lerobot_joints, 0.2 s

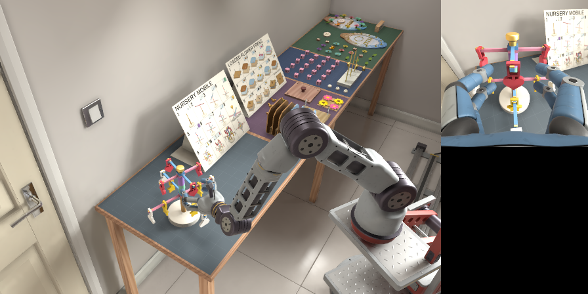R joints 16 46 113 72 -68 68, 797 -378 994, 16 -96 -24, -99 -17 1, 69, tips 19 -42 145, 18 43 145, -18 43 145, -18 -43 145. Torso joints 441. Base. Camera 1164 559 2047, -34 -68 -64, -89 45 0
{"j1.pos": 15.7, "j2.pos": 45.6, "j3.pos": 112.5, "j4.pos": 71.5, "j5.pos": -67.8, "j6.pos": 68.1, "grip.pos": 55, "thumb_x.pos": 18.5, "thumb_y.pos": -42.4, "thumb_z.pos": 145.2, "index_x.pos": 18.4, "index_y.pos": 43.0, "index_z.pos": 145.2, "middle_x.pos": -18.4, "middle_y.pos": 43.0, "middle_z.pos": 145.4, "ring_x.pos": -18.4, "ring_y.pos": -43.0, "ring_z.pos": 145.4, "t1.pos": 441.2, "forward.pos": 0.0, "left.pos": 0.0, "turn_left.pos": 0.0}

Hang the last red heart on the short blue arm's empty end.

{"j1.pos": 15.0, "j2.pos": 45.3, "j3.pos": 113.0, "j4.pos": 72.2, "j5.pos": -68.1, "j6.pos": 68.2, "grip.pos": 55, "thumb_x.pos": 18.5, "thumb_y.pos": -42.5, "thumb_z.pos": 145.2, "index_x.pos": 18.4, "index_y.pos": 42.8, "index_z.pos": 145.3, "middle_x.pos": -18.4, "middle_y.pos": 42.9, "middle_z.pos": 145.4, "ring_x.pos": -18.4, "ring_y.pos": -42.9, "ring_z.pos": 145.5, "t1.pos": 441.2, "forward.pos": -0.1, "left.pos": 0.1, "turn_left.pos": 0.0}
